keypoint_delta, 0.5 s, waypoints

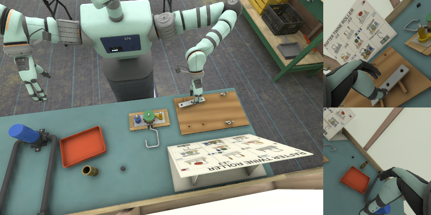R -396 449 314, 0 100 0, 16 0 -99, 81, tips 13 -10 103, 18 89 104, 3 90 105. L 172 663 405, 0 100 0, -30 0 95, 36, tips 12 -15 105, 20 -64 106, 6 -63 105. Base. Camera 1545, 2 88 47, 100 -2 0

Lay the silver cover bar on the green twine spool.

R500500500 L497533497498500505501500497t500500500i500500500m500500500 B500500500
